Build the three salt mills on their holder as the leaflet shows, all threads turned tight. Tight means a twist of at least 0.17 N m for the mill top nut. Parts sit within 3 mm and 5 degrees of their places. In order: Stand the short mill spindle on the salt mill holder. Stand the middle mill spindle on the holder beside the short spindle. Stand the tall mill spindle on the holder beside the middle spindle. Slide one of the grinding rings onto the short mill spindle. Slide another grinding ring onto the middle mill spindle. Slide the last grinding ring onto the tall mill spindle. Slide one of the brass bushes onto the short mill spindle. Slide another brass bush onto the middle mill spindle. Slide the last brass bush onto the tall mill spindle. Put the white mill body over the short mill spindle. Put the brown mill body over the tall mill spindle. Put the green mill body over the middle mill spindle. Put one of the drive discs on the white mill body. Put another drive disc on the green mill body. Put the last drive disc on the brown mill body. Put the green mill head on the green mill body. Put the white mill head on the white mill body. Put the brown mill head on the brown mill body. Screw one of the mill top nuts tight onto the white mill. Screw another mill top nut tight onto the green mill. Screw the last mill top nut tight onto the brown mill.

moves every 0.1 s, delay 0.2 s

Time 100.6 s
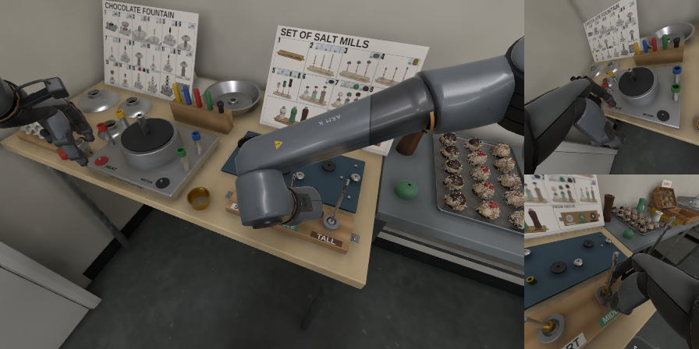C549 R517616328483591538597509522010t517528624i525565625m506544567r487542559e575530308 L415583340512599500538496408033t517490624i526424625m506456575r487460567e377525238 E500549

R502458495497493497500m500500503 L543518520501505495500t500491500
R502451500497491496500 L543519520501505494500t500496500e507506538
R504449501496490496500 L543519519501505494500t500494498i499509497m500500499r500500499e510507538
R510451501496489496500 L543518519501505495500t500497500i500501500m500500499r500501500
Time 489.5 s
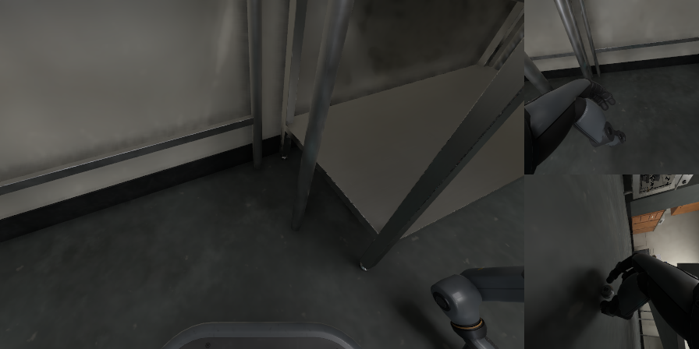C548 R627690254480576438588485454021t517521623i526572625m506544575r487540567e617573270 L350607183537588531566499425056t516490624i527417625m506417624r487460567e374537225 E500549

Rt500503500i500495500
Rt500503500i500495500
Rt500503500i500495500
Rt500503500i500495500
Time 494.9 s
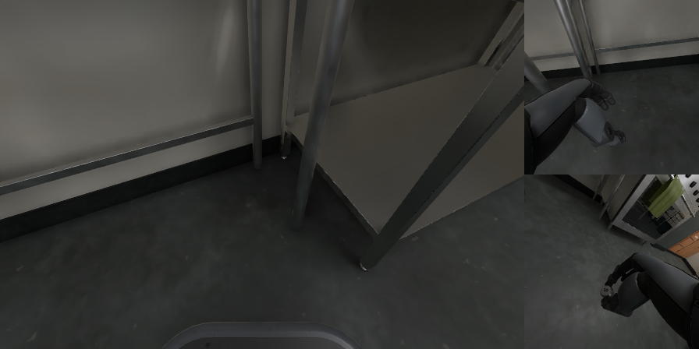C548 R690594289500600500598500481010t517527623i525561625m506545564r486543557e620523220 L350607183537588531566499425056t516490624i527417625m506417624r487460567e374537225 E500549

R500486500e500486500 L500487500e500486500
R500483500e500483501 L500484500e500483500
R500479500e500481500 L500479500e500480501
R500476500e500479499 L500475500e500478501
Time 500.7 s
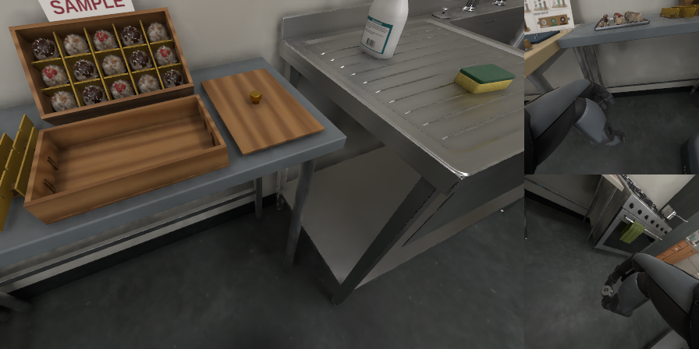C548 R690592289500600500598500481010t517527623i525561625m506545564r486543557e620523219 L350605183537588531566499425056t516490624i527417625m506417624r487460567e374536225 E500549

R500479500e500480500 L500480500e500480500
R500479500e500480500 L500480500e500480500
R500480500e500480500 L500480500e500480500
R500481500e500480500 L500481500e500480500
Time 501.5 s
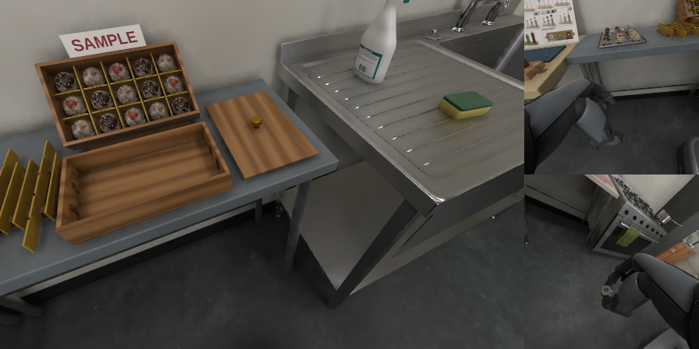C548 R690592289500600500598500481010t517527623i525561625m506545564r486543557e620523219 L350605183537588531566499425056t516490624i527417625m506417624r487460567e374536225 E500549

R500480500e500480500 L500480500e500481500
R500480500e500480500 L500481500e500480500
R500480500e500480500 L500481500e500480500
R500481500e500480500 L500481500e500481500
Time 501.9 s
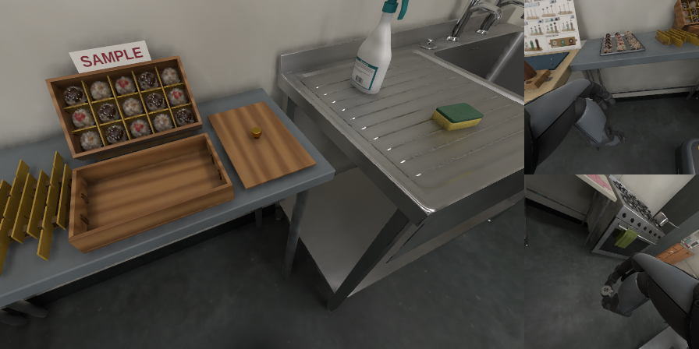C548 R690592289500600500598500481010t517527623i525561625m506545564r486543557e620523219 L350605183537588531566499425056t516490624i527417625m506417624r487460567e374536225 E500549

R500481500e500481500 L500481500e500481500
R500481500e500481500 L500481500e500481500
R500481500e500481500 L500481500e500481500
R500480500e500481500 L500481500e500481500
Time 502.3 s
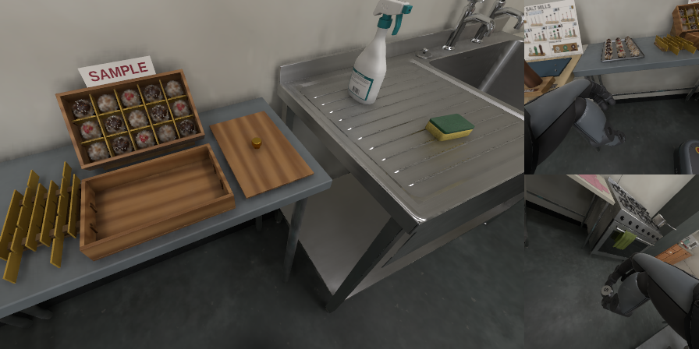C548 R690592289500600500598500481010t517527623i525561625m506545564r486543557e620523219 L350605183537588531566499425056t516490624i527417625m506417624r487460567e374536225 E500549

R500481500e500481500 L500482500e500481500
R500484500e501481501 L500484500e500482499
R500488500e501482501 L500487500e499485499
R500491500e501488501 L500492500e500490499
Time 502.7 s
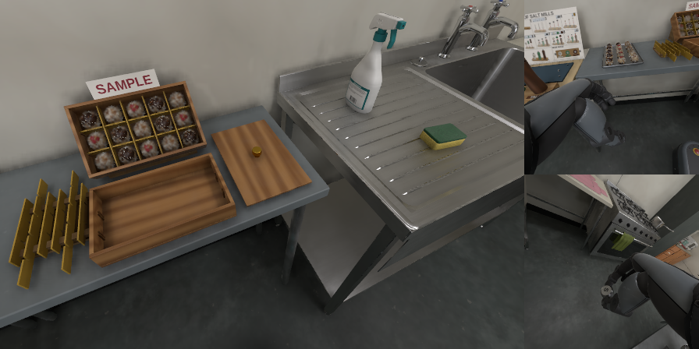C548 R690592289500600500598500481010t517527623i525561625m506545564r486543557e620523219 L350605183537588531566499425056t516490624i527417625m506417624r487460567e374536225 E500549

L500496500
hold
hold
hold
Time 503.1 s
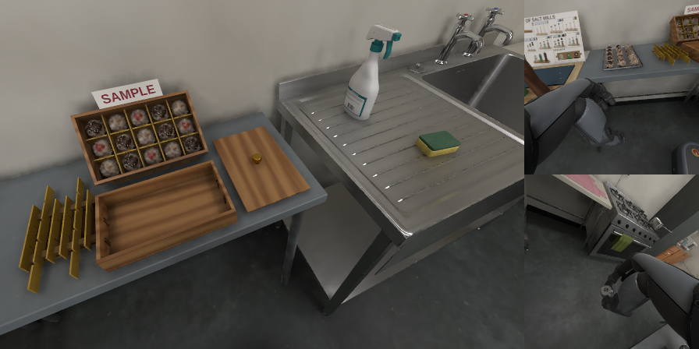C548 R690594289500600500598500481010t517527623i525561625m506545564r486543557e620524220 L350607183537588531566499425056t516490624i527417625m506417624r487460567e374537225 E500549

hold
R491493507500496500500 L496498510500503500500
R482488514500491500500 L492496523500506500500
R475484520500487500500 L488493537500509499500
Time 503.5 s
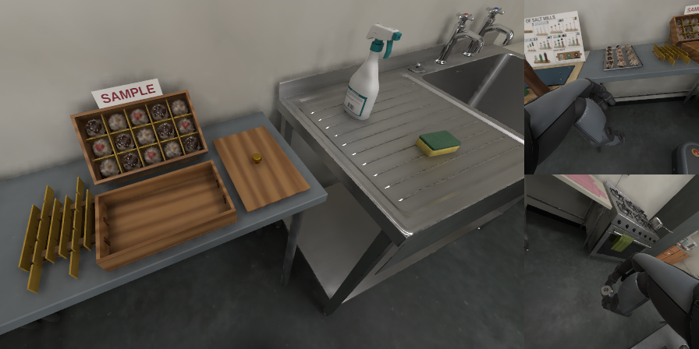C548 R690594290500600500598500481010t517527623i525561625m506545564r486543557e620523220 L350607184537588531566498425056t516490624i527417625m506417624r487460567e374537225 E500549

R472482524500485501500 L486491546499512498500
R471481525500484501500 L486490551499513497500
R471481524500484500500 L486489552500513497500
R470481523500484500500 L486489552500513498500
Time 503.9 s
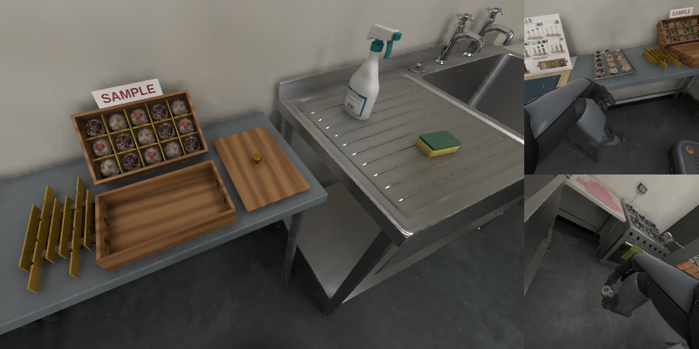C548 R679586298500600500600500501010t517527623i525561625m506545564r486543557e619523217 L345604200543587524554497416056t516490624i527417625m506417624r487460567e377525230 E500549

R469482522500484501500e500503497 L486489552500514498500
R469483521500484501500e501505497 L489489552500514498500
R469485520500484500500 L493490553500513497500
R468487519500484500500 L498490553500513497500
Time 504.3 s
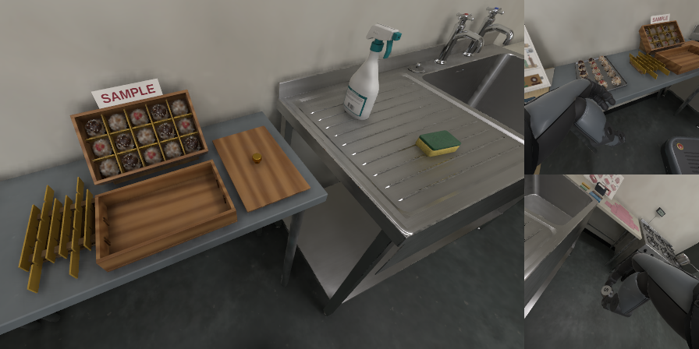C548 R665578308500600500597500526010t517527623i525561625m506545564r486543557e618523215 L339600223551585514535494406056t516490624i527417625m506417624r487460567e382514233 E500549

R466487518500484501500 L503490553500514498500
R465488516500484501500 L507489553500514498500
R465490515500484501500 L511489553500513498500
R465492513501484501500 L512490552500513497500
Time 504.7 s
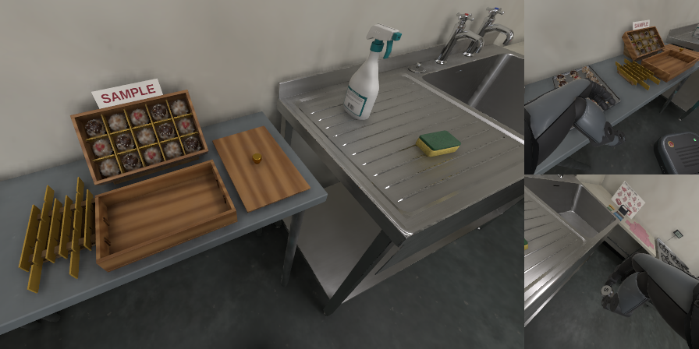C548 R651573316500600500588500548010t517527623i525561625m506545564r486543557e618523215 L340596246556583502514493401056t516490624i527417625m506417624r487460567e385510235 E500549

R464493512501484501500e501504500 L513490552500513497500
R463493511500484500500e502504501 L514491551500513497500
R462494511500484500500e502502503 L516490550500514498500
R462494511500484501500e503503504 L521490549500514497500
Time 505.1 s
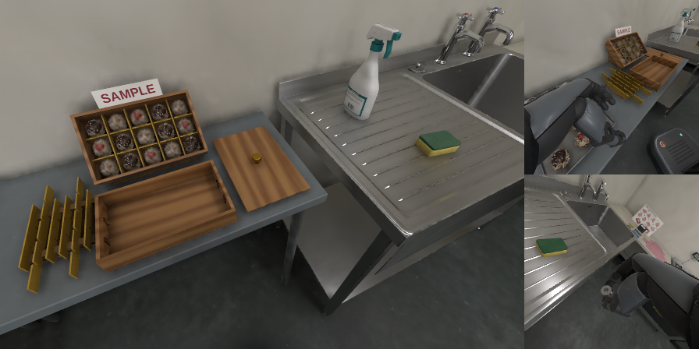C548 R635569322500600500573500568010t517527623i525561625m506545564r486543557e618524215 L345591268559580489493491401056t516490624i527417625m506417624r487460567e387508237 E500549

R463494510500484501500 L526489547500514497500
R467495509500486500500 L531489543501513497500
R474496507500489500500 L534490541501513497500
R485498504500494501500 L536490539500514497500
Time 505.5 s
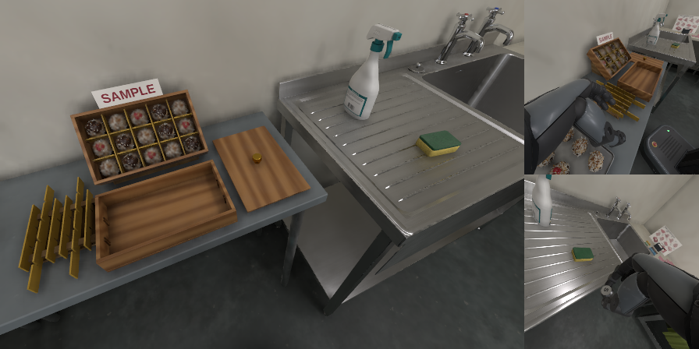C548 R619567326500600500555500584010t517527623i525561625m506545564r486543557e620525217 L355587289558578476471491405056t516490624i527417625m506417624r487460567e386510239 E500549

R495499501 L536489539500514498500
L537490537500513497500
L538491535500513497500
L536491529500512497500
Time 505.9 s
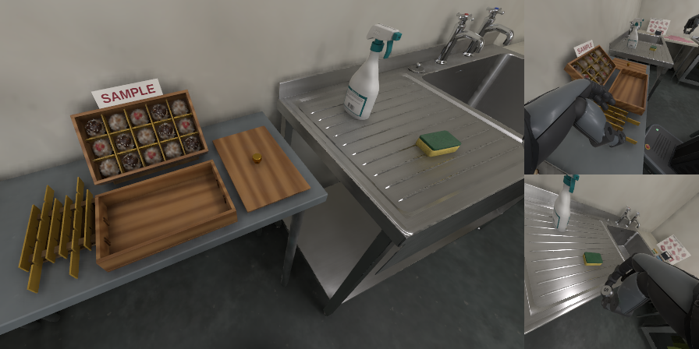C548 R613566327500600500548500588010t517527623i525561625m506545564r486543557e620525219 L371582306554575463451492413056t516490624i527417625m506417624r487460567e383513241 E500549

L531490523501510497500e477557496
L531490520501510497500e480567501
L539490521501512497500e490554518
L548490521500514497500e498536526
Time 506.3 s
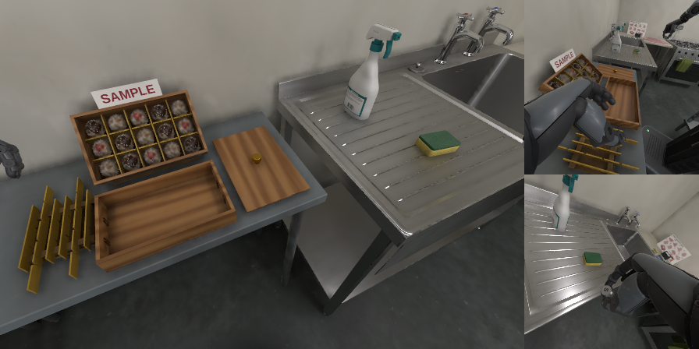C548 R613566327499600500548500588010t517527623i525561625m506545564r486543557e620525218 L386579317550573453436495423056t516490624i527417625m506417624r487460567e375531241 E500549

L553489519500515497500
L553489517500515497500
L551489515500514497500
L547490514500513497500
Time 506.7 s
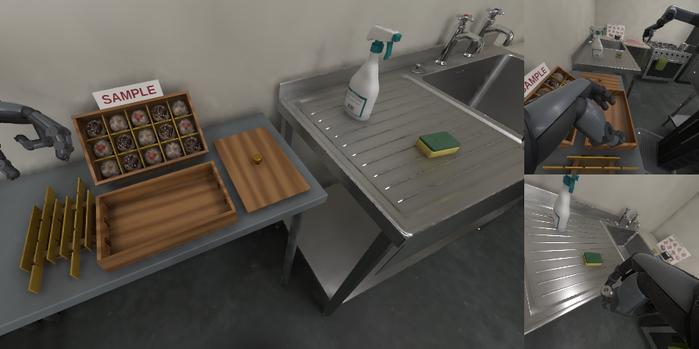C548 R613567327499600500548500587010t517527623i525561625m506545564r486543557e620525218 L407575325541571442421497439056t516490624i527417625m506417624r487460567e373550251 E500549

L538492511500511497500
L528494508500508498500
L514497504
hold
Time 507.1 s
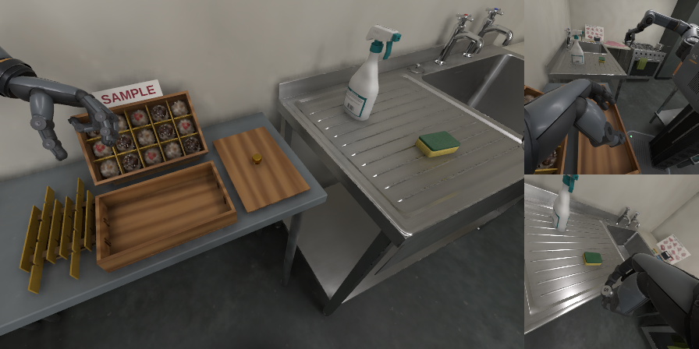C548 R613567327499600500548500587010t517527623i525561625m506545564r486543557e620525218 L425571330532569435410500456056t516490624i527417625m506417624r487460567e378557267 E500549

R498499500
hold
R501500500 L500500500
hold
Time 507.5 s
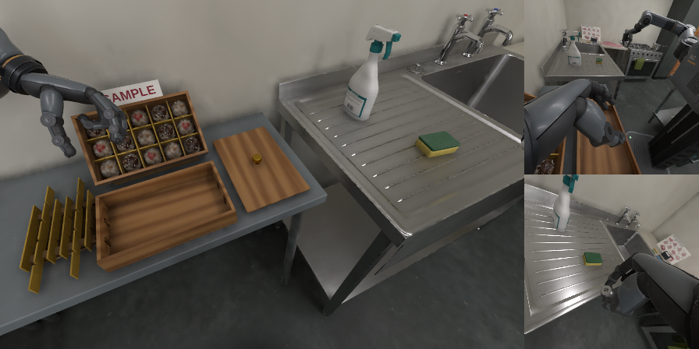C548 R613566328499600500548500587010t517527623i525561625m506545564r486543557e620525219 L427570331531569435410500457056t516490624i527417625m506417624r487460567e380558270 E500549

B500500498
B500500492
B500500482
B500500472
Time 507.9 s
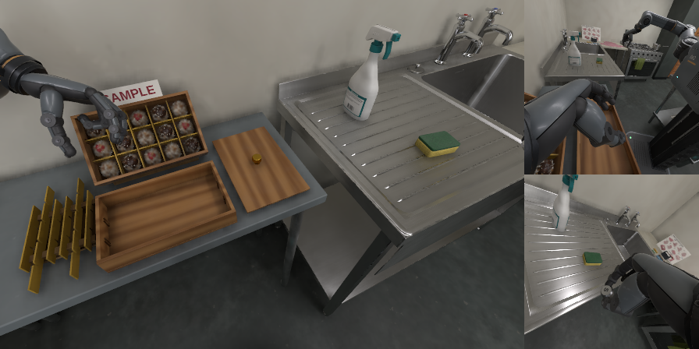C548 R613567327499600500548500587010t517527623i525561625m506545564r486543557e620525219 L427570331531569435410500457056t516490624i527417625m506417624r487460567e379558269 E500549

R501500499 L502499501 B500500463
B500500456
R501500499 B500500449
B500500444
